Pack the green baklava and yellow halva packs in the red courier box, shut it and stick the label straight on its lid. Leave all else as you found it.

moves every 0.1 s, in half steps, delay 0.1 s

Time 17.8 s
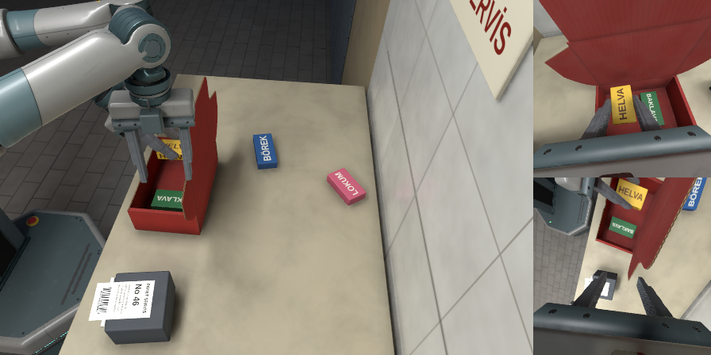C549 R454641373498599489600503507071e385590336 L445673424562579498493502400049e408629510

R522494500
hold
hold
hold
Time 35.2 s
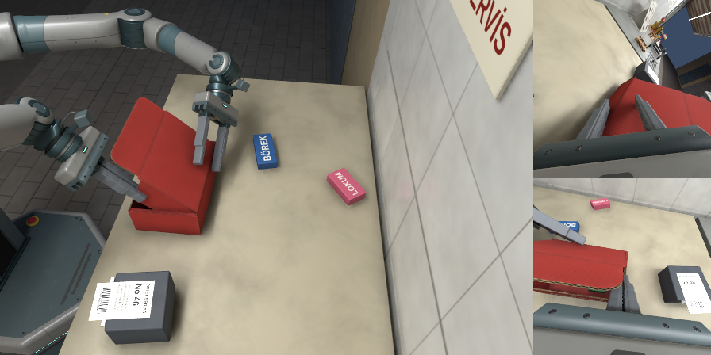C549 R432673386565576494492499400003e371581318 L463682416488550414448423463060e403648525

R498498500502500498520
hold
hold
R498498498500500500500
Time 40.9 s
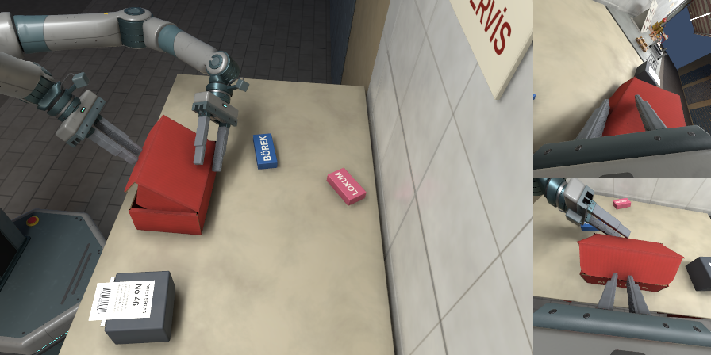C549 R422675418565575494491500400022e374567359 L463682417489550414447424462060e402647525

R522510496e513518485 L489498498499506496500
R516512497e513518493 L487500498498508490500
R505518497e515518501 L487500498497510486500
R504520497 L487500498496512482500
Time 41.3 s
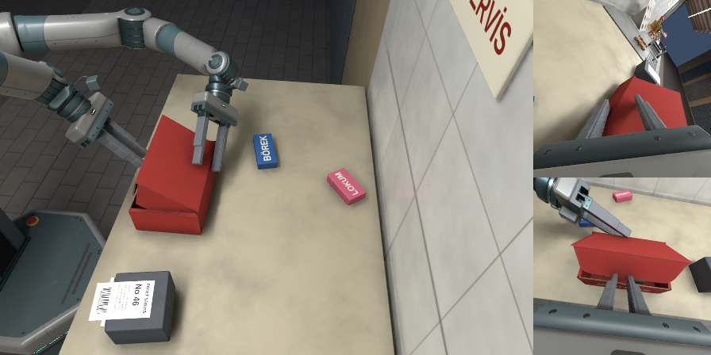C549 R425677418561579494491500400023e376569357 L463682417488550414444426464060e402648526

R500518498 L487500498498514480500
R500516498 L487502498498516478500
R502510498 L486504501497516476500
L486506503497516476500e500508500
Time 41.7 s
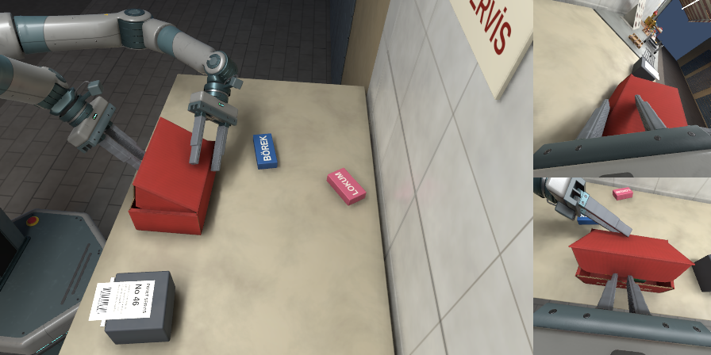C549 R425680418561579494491500400023e377571358 L462681417488550414434431470060e402649526

R502500498 L486506503497516476500
R500498498 L488506502499514476500
L488508502500514478500
R500498498 L490508502500512482500
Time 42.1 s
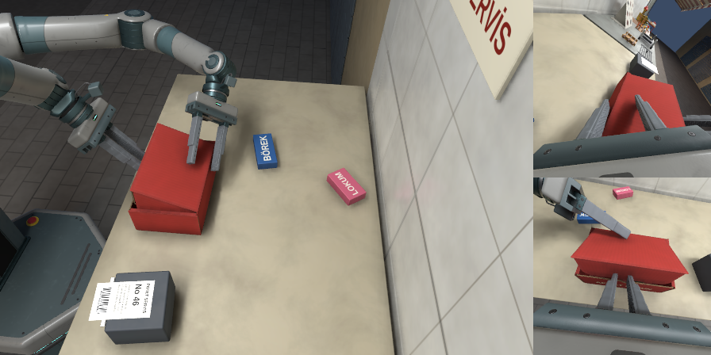C549 R424681418561579494491500400023e378571358 L460682417488549414424440476060e401650527

hold
L492508502500506492500
L494506499
hold
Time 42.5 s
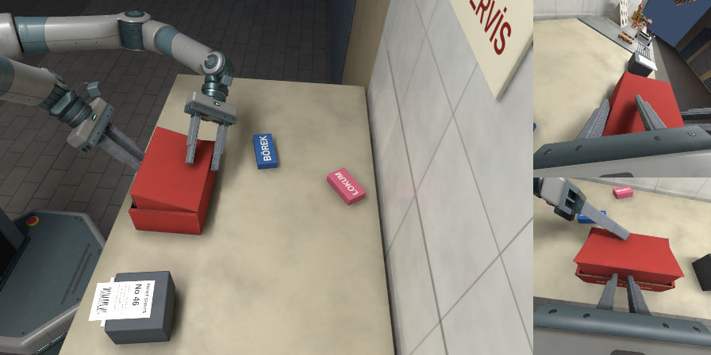C549 R424681418561579494491500400023e378571358 L460682417488549414419445480060e401651528

hold
R500484498500502500540
R494470499500502498540
R485448499500502498527e474468491 L494508501502506491500
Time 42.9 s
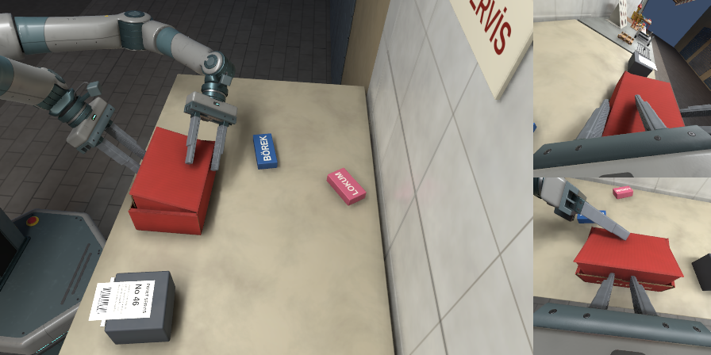C549 R424680418561579494491500400052e377571358 L460682417488549414419445481060e401651528

R479434498500500498500e463458487 L492508502501510485500
R471422487494494499500e450446475 L491510504500514478500
R469420469487486498500e445446462 L491510504498516472500
R476438440475472497500e448456445 L491510504498518470500
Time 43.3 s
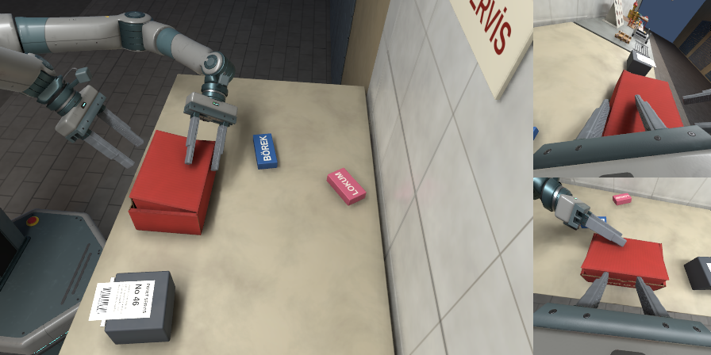C549 R421670417562578494492498400064e372565356 L459682418487549414414451485060e401652528

R484462411464458495500e453468430 L490512502498518468500
R493486391456450495500e459482418 L490512502498516472500
R497496384452446493500 L492510502499514476500
R499500382450444494500e476516391 L495506503499510484500
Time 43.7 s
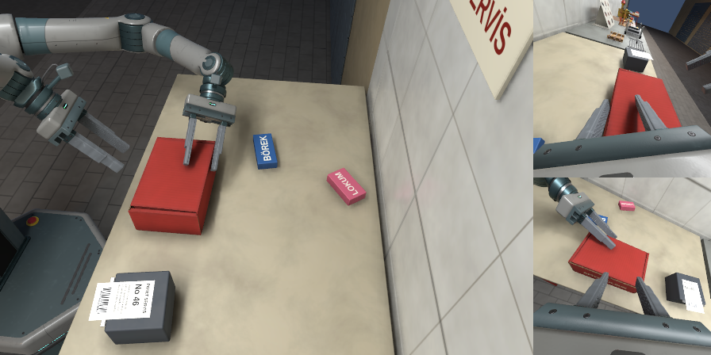C549 R418664404565576493513480403064e364559346 L458683418487549414407465494060e400654529

R503500383450444494500e483542365 L496504503500506490500
R507502382450444494500e488570339 L498494502
R513502379452444493500e481594322 L502478502504502497500
R518500374452444493500e464610311 L502448508507504493500
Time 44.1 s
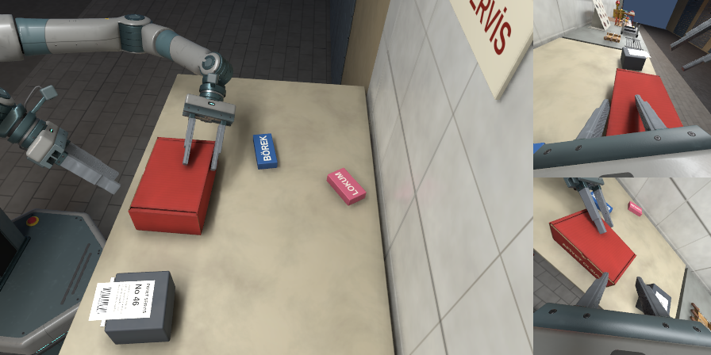C549 R419664386570571495540455420064e360563327 L458683418487549414405470497060e400654529

R521498369451444491500e445624307 L496418519514506487500
R515496360449446492500e419620318 L480408541526512476500
R507492352451446491500e381600334 L464414562536518468500
R494488346452448493500e350582351 L454424575542522463500
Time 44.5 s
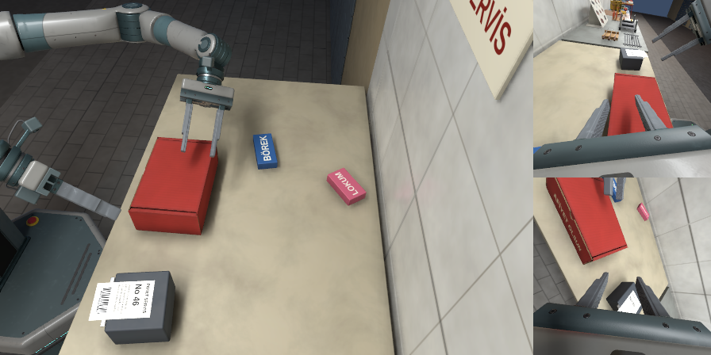C549 R423664366574568498558436450064e352580297 L457672422488557419403478499059e400646530

R477484343454450493500e324580364 L452432577544522463500
R455484346456452495500e308594377 L460446565536518468500
R441492357460454494500e307618392 L471460549528514476500
R450522392468462494500e353630417 L483476528
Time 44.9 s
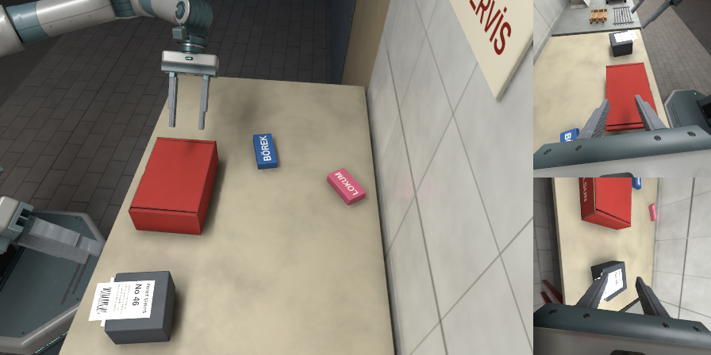C549 R419662341576565502565425484064e326593274 L450662433493575435400496506059e398630537

R468556431477472496500e418628447
R485570468e474596473 L497496507
R492562491492494500500e501568485
R495538503e511534496
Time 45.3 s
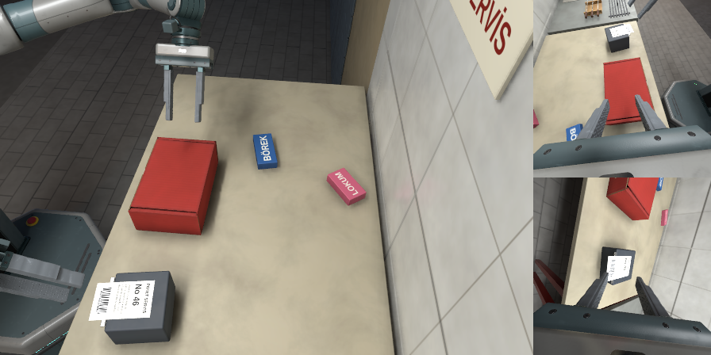C549 R414670329576564506564423503064e307613262 L449660435494579439400500509059e396626538

Re510516498
hold
hold
hold
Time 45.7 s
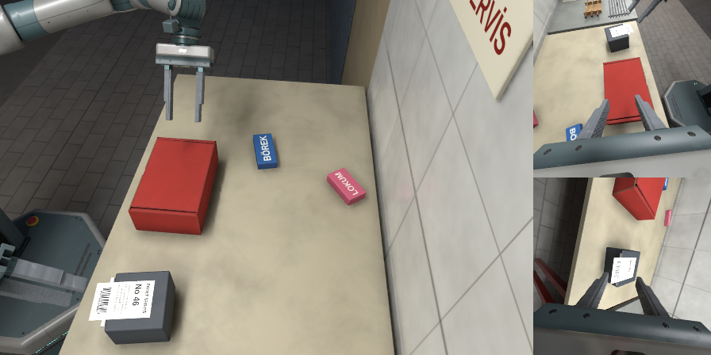C549 R413674329577564505564423504064e307618261 L449660435494579439400500509059e396626538

hold
hold
hold
R499496504
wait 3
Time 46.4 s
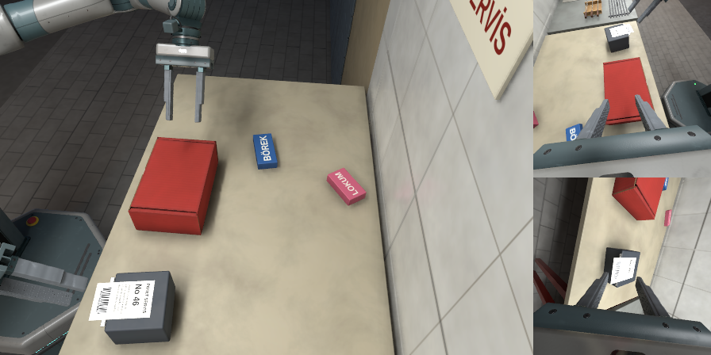C549 R413673330577564505564423504064e308618262 L449660435494579438400500509059e396626538

hold
R500502502
R505508503e515504503
R515518505e527506505
R522526506e533512504
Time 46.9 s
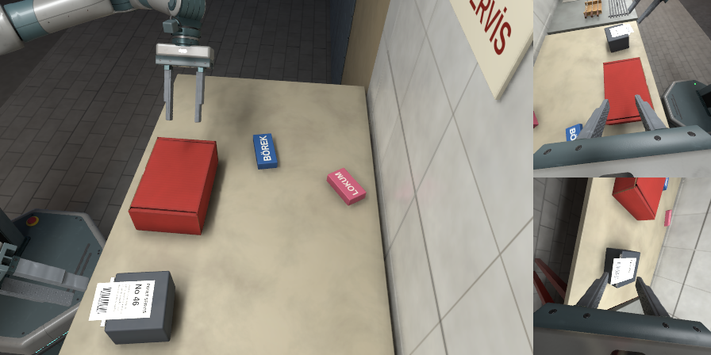C549 R414674330577564505564423504064e308618262 L449660435494579438400500509059e396626538

R528532507e542512508
R530530506e542516508
R527524505e536518505
R521516502e525518503
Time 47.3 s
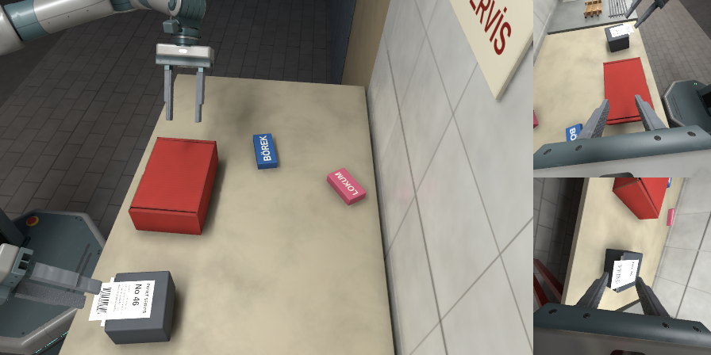C549 R419679331576564505564423504064e314620262 L449660435494579439400500509059e396626538

hold
R504504501
hold
hold
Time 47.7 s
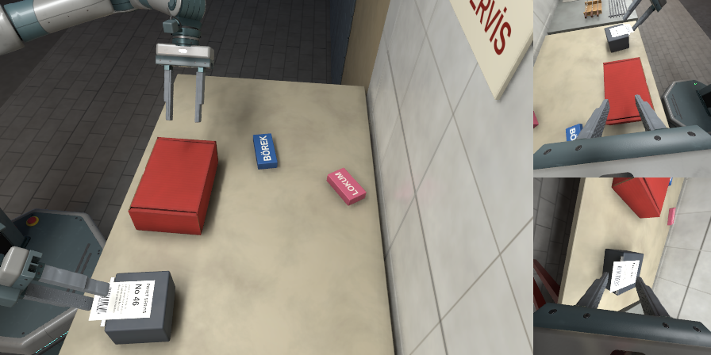C549 R421681331577564505564423504064e316622262 L449660435494579439400500509059e396626538

hold
R498498500500500500460
R498498500500500500460
R498498500500500500460
R498498502500500500477
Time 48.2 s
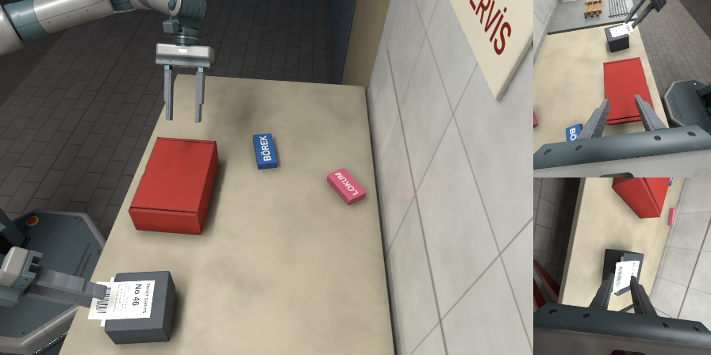C549 R421681331577564505564423504024e316622262 L449660435494579438400500509059e396626538

hold
hold
R498496502
R498486502
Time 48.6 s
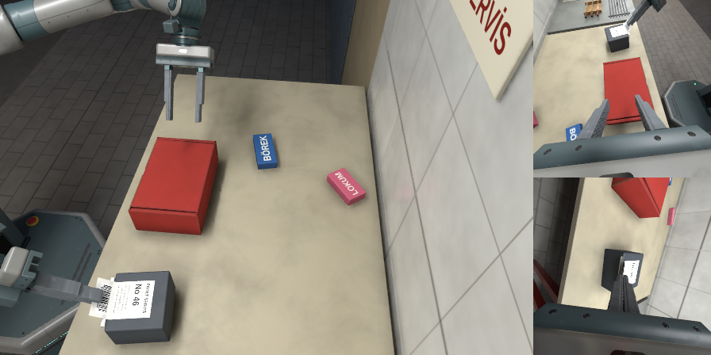C549 R421681331577564505564423504000e316622262 L449660435494579438400500509059e396626538

R500470502e502502502
R502446502
R505424505
R509400516500500498500
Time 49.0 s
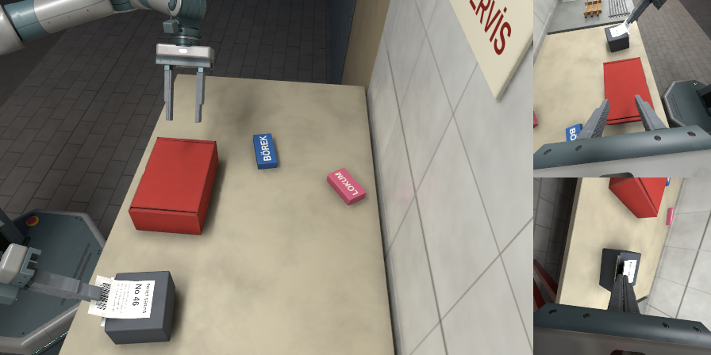C549 R421678331576564505564423504000e316622262 L449660435494579438400500509059e396626538

R513390534499502496500
R522412571498504492500e576432534
R527446605500506488500e615426555
R533478632499508486500
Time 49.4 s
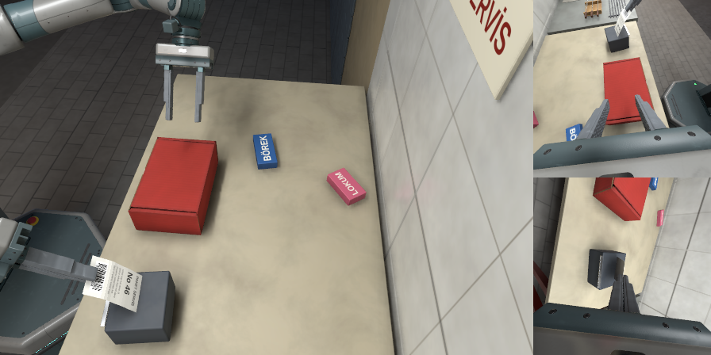C549 R423663335577563505563422504000e320616264 L449660435494579438400500509059e396626538

R535492646499508484500
R534498650501508484500e678452613
R531500653500506482500e677464632
R522500653500506482500e667470644
